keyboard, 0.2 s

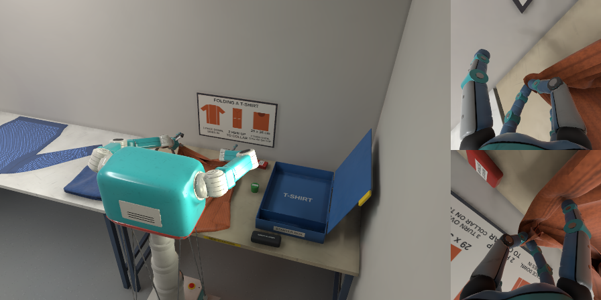R 46 1351 1827, 25 62 74, -95 1 31, 0, tips 0 -5 124, 75 0 122, 0 8 123, -75 0 122. L -320 1348 1966, 25 62 74, 95 -1 -32, 0, tips 0 14 120, 76 0 122, 0 5 121, -76 0 122. Base. Camera 1456, 0 58 82, 100 1 0

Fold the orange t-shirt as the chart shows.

R> d5 f11 w10 L> d6 f11 w12
